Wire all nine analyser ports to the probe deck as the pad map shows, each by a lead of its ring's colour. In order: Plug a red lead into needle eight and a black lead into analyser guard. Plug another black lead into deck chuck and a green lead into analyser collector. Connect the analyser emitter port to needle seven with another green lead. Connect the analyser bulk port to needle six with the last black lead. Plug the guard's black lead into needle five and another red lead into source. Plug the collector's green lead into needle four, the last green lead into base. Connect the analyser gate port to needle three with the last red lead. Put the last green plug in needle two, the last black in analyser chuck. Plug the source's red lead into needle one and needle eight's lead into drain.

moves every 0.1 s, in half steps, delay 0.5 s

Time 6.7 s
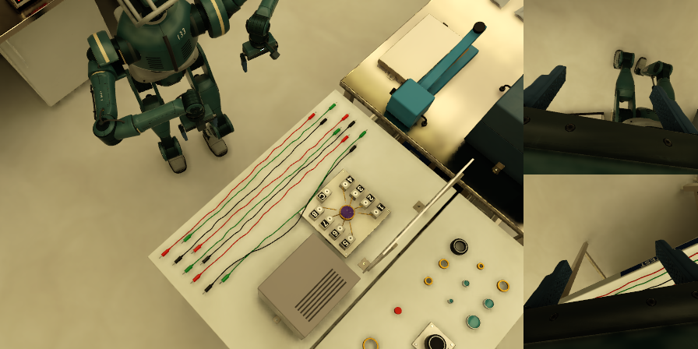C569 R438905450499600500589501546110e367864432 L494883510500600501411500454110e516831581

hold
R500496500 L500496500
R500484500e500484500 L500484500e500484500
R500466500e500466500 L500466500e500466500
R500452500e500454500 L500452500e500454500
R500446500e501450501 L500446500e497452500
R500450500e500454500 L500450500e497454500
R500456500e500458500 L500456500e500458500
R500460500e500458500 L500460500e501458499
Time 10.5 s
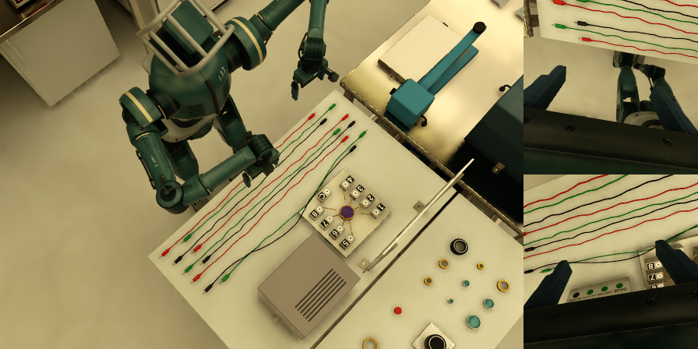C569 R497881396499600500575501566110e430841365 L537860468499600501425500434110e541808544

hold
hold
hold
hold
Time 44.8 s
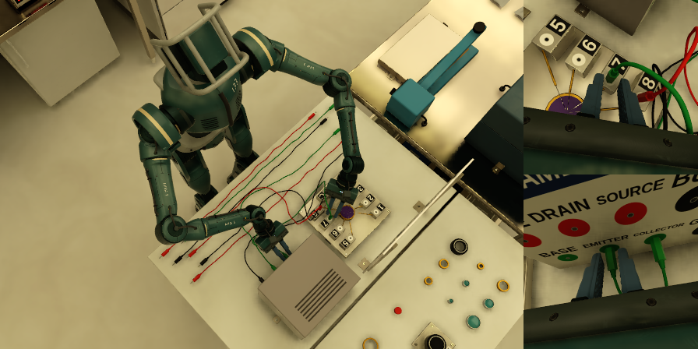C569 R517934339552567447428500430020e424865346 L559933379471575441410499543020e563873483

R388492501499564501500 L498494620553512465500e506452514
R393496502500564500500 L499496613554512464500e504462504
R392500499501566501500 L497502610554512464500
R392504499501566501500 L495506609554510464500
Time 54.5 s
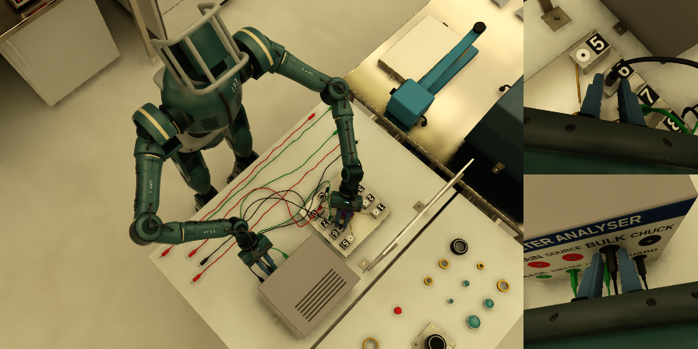C569 R503921324553566447428500430020e409848342 L567935368488575436402500519020e560873474

R385492531501558501500e477498503 L519478601549522469500e512466520
R385502528501564501500 L519486599552524466500e510442507
R387508525499564501500 L520494594552524466500
R390514522500564503500 L520494589552524466500
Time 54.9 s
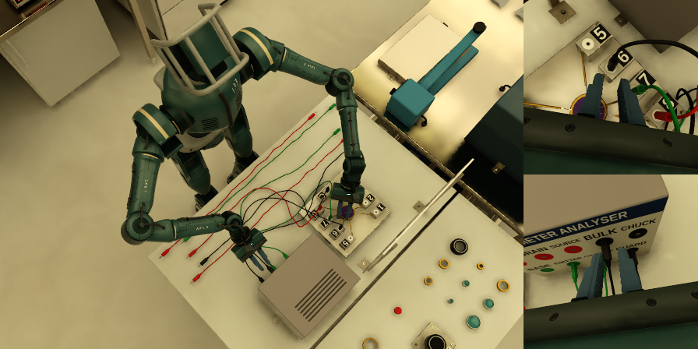C569 R496915327550566445426500433020e402845342 L569929376489579440402502520020e565867482

R394518521501566501500 L516500587553524468500
R399522522500566500500 L517504586552522466500
R396526522499564501500e497524503 L517508586552522466500
R393530522500564503500e485522505 L519508587552524466500
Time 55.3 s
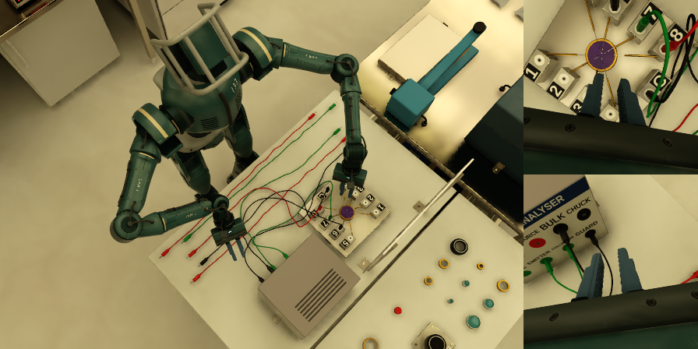C569 R473912334526567430406501465020e395846343 L573924397501595469409513538020e568856488

R390536522501564501500e470520508 L519512590550524468500
R386540524501564501500 L519520596552524466500
R389546523501556501500 L520528600550522468500
R397554520500546500500 L520536600543518472500e500510500
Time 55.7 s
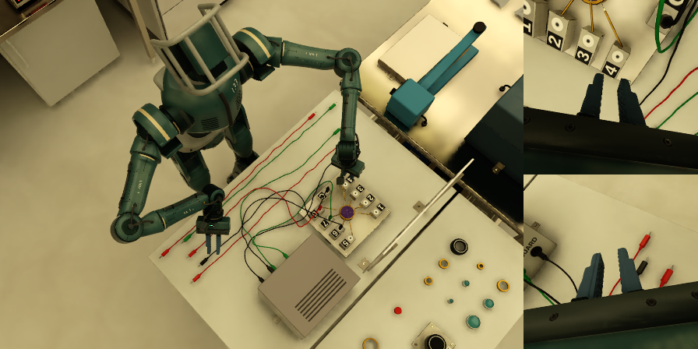C569 R451915339492567426401501511020e395851343 L577923416522597503421517558020e569849487

R414558517500528500500 L517546589528512482500e502518516
R438556513 L514548566e503522528
R465544508 L508544541501500499500e502518518
R483532503 L503534520
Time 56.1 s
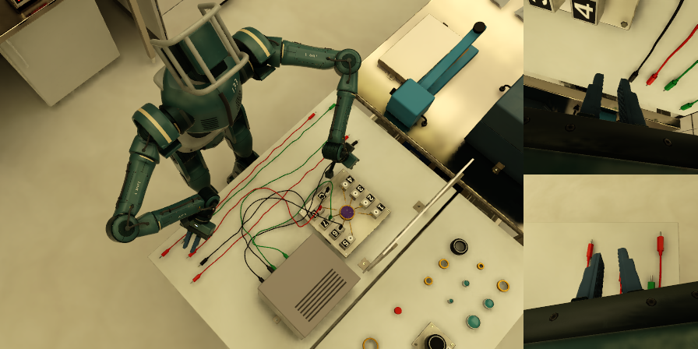C569 R427922343459567438417500555020e389855345 L581925436548582530436509576020e568847485

R494516500 L502516504
hold
L500500500
hold
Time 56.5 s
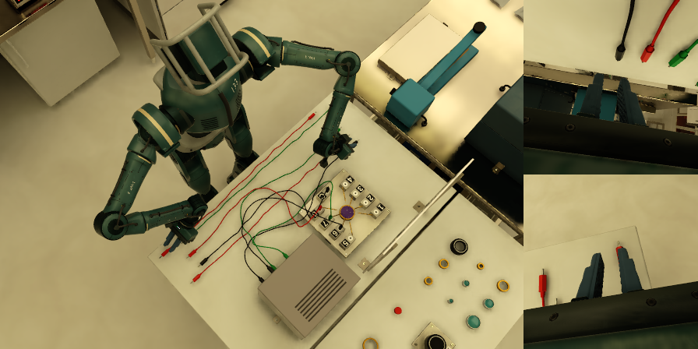C569 R408934347446567448431500572020e379858349 L585934454562567541445500583020e569851488

hold
R500502497 L503502500
R496504496 L507504501500498500500
R491508492500498500500 L513506507500494500500
R488512489 L516512510500490500500
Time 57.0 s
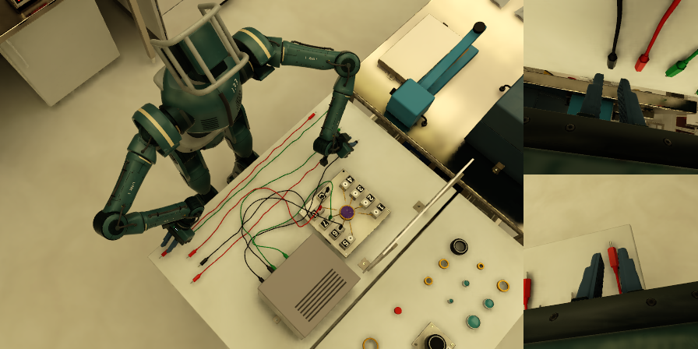C569 R406938348447567448430500572020e379860349 L585938457562567541444500583020e569853489

R488520489500498500500 L517520511500490500500e499520504
R490526490500498500500 L516526510500490500500e497530509
R494528494 L511528508e496532504
R499524499 L507526504e497518497
R500518500 L503520500e497514494
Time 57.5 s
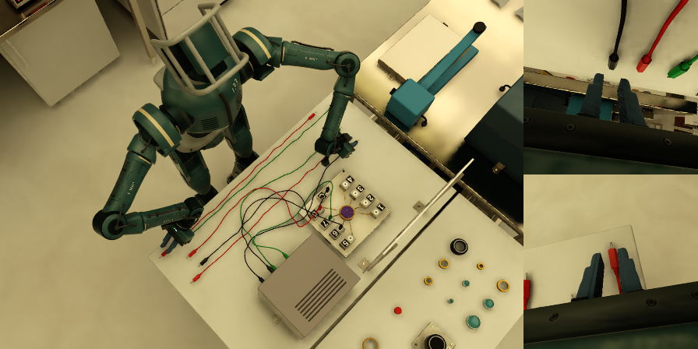C569 R405939347447567448430500571020e378860350 L587939457561567542443500582020e569853489

R500510500 L500510500e498506496
L500504500
hold
hold
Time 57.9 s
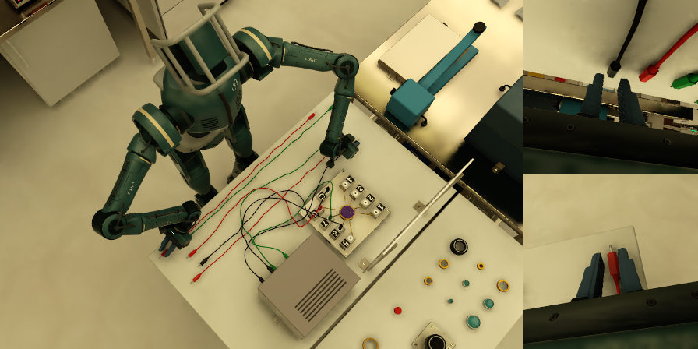C569 R403944345448567447429500570020e378860350 L590944459558567547437500578020e568858490

R500502500500500500480 L500502500500500500480
hold
hold
hold
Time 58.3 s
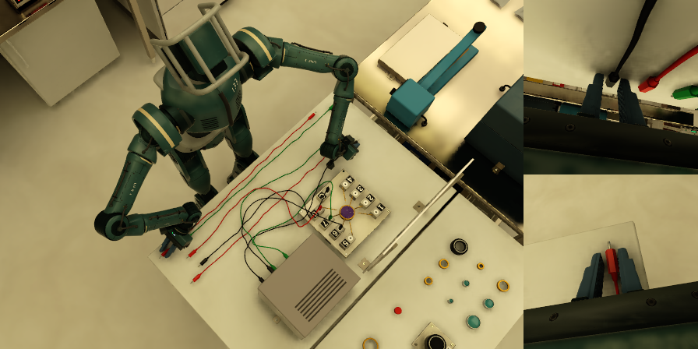C569 R403947345448567447429500570020e379862350 L590947460558567546437500578020e568860489

R503496497 L500496497
R503484497 L498486496
R506464500501498499500 L494466489
R513440504500496500500 L488442478497498503500
